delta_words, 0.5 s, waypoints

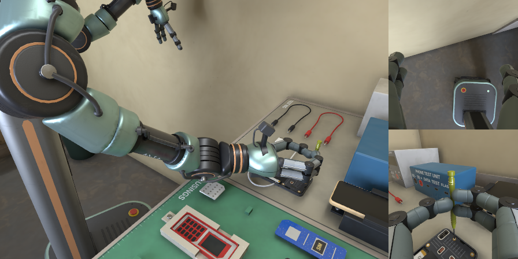R 251 319 427, 100 1 5, 6 -1 -100, 0, tips 0 -9 129, 12 7 132, -12 7 132. L -97 238 1097, 31 93 20, 54 0 -84, 126, tips 0 75 145, 12 -74 147, -12 -74 147. Base. Camera 398, 0 51 86, 100 0 0

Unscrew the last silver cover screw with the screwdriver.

R down 2 away 2 ccw 26t500517488i500483487m500482486 L right 0 B500500500
